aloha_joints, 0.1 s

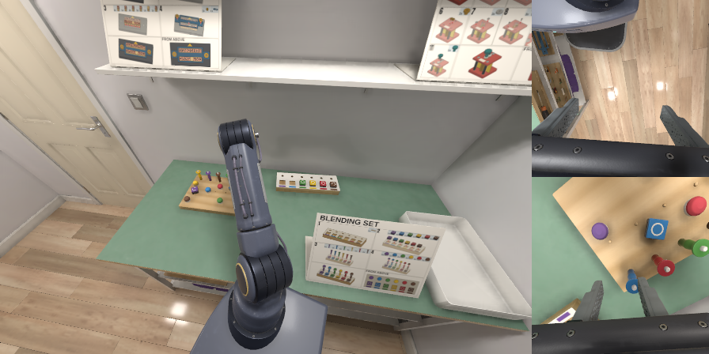R joints 39 40 -28 70 9 55 41, 348 -652 936, 0 -1 -100, 97 -23 0, 46. L joints -7 -8 7 127 -20 67 23, 278 208 1109, 0 0 -100, 0 100 0, 110. Torso joints 590. Base. Head -67 46. Camera 3 -76 1606, 27 -64 -72, -92 -39 0
[-0.128, -0.141, 0.120, 2.221, -0.350, 1.172, 0.401, 1.00, 0.685, 0.704, -0.497, 1.224, 0.161, 0.968, 0.710, 0.42, 0.590, 0.000, 0.000, 0.000, -1.171, 0.797]

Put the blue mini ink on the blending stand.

[-0.127, -0.141, 0.120, 2.221, -0.350, 1.172, 0.400, 1.00, 0.591, 0.752, -0.518, 1.188, 0.174, 0.979, 0.882, 0.42, 0.590, 0.000, 0.000, 0.000, -1.169, 0.797]
